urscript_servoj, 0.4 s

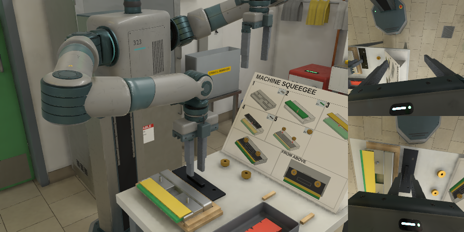R joints 90 43 -97 124 -95 84 -86, 491 -181 52, 0 0 -100, 22 98 0, 30. L joints 118 46 -90 124 -63 96 -101, 452 205 296, 0 0 -100, 0 100 0, 128. Torso joints 724. Base. Camera 1005 -836 579, -62 68 -39, 75 67 -2
servoj([1.5624, 0.7478, -1.7012, 2.1667, -1.6548, 1.4595, -1.4994]) # right
rq_move(195) # right
servoj([2.0568, 0.8061, -1.5765, 2.1586, -1.1004, 1.6676, -1.7654]) # left
rq_move(0) # left
set_torso([0.724])
set_base([0.000, 0.000, 0.0000])

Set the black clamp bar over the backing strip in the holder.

servoj([1.5252, 0.7466, -1.7190, 2.1569, -1.7007, 1.4383, -1.5021]) # right
set_base([0.000, 0.000, 0.0004])
